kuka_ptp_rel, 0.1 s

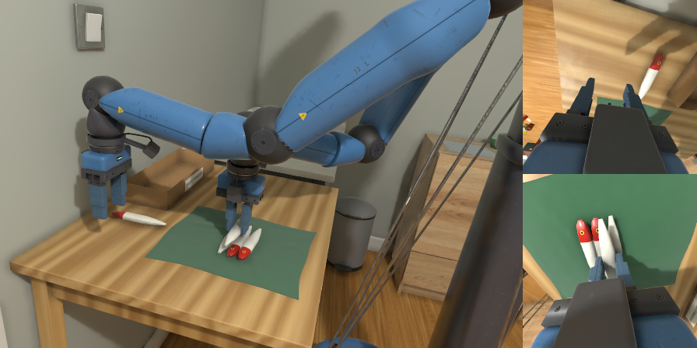R joints -44 20 83 0 -104 -49, 422 118 812, 0 0 -100, 100 6 0, 23. L joints 4 39 61 0 -100 3, 655 253 859, 0 0 -100, 12 -99 0, 54. Torso joints 660. Base. Camera 170 798 1220, 28 -89 -36, -94 -33 11

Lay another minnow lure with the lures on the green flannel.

R: PTP_REL {A1 -0.03, A2 -0.04, A3 -0.38, A4 0.01, A5 0.37, A6 0.03}
R: GRIP(38.3)
